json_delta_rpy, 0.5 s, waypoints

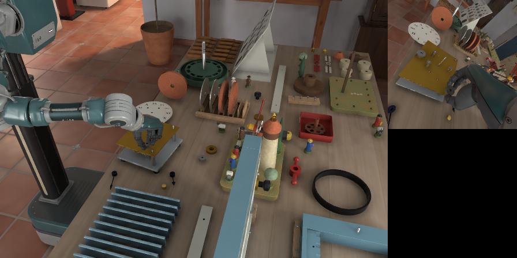R 590 -248 926, -1 -1 -100, 32 95 -1, 17, tips 15 31 124, 24 64 125, 6 62 125, -10 43 56, -22 42 51. Base. Camera 952 -995 1622, -21 76 -62, 97 25 -2

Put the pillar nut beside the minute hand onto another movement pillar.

{"arm": {"position": {"x": 9.1, "y": 8.8, "z": 5.7}, "rotation": {"roll": 0.1, "pitch": -0.6, "yaw": -2.8}, "grip": 0.03, "thumb": {"thumb_x": 0.8, "thumb_y": 9.3, "thumb_z": -2.3}, "index": {"index_x": -0.9, "index_y": -5.4, "index_z": -1.1}, "middle": {"middle_x": -0.1, "middle_y": -3.7, "middle_z": -1.5}, "ring": {"ring_x": -0.4, "ring_y": -0.4, "ring_z": 0.0}, "little": {"little_x": 0.7, "little_y": -0.8, "little_z": 0.5}}, "base": {"forward": -0.1, "left": 0.0, "turn_left": 0.0}}
